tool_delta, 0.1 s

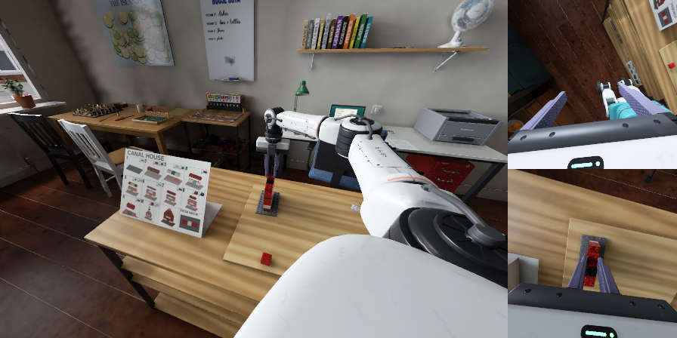R 77 437 629, 0 100 0, 98 0 -21, 25. L -386 103 -96, 0 100 0, 65 0 76, 128. Base. Head -49 33. Camera 597, 0 55 84, 100 0 0

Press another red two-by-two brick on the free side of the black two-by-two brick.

R500500503500500501475 L500500500 B500500500 E501500
